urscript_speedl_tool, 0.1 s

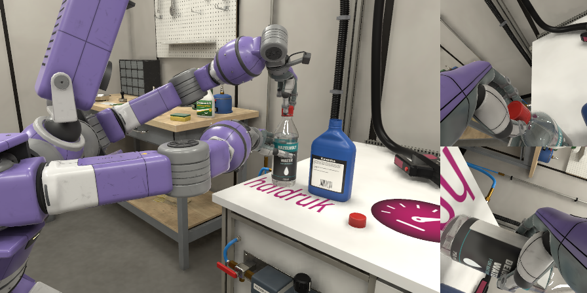R 199 288 990, 92 34 18, -19 0 98, 64, tips 15 7 125, 21 86 125, 4 86 125, -13 85 122. L 202 151 991, 6 99 13, -39 14 -91, 27, tips 15 -21 124, 24 -63 125, 6 -63 125, -10 -40 65. Camera 393, 0 26 96, 100 0 0

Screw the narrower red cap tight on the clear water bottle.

speedl(in_tool([0.000, 0.000, 0.000, 0.00, 0.00, 0.00]), a=5) # right
rq_move(125) # right
set_thumb([0.000, 0.000, 0.000]) # right
set_index([0.000, 0.000, 0.000]) # right
set_middle([0.000, 0.000, 0.000]) # right
set_ring([0.000, 0.000, 0.000]) # right
speedl(in_tool([-0.001, 0.006, -0.001, 0.00, 0.02, 0.18]), a=5) # left
rq_move(224) # left
set_thumb([0.000, 0.000, 0.000]) # left
set_index([0.000, 0.000, 0.000]) # left
set_middle([0.000, 0.000, 0.000]) # left
set_ring([0.000, -0.001, -0.011]) # left
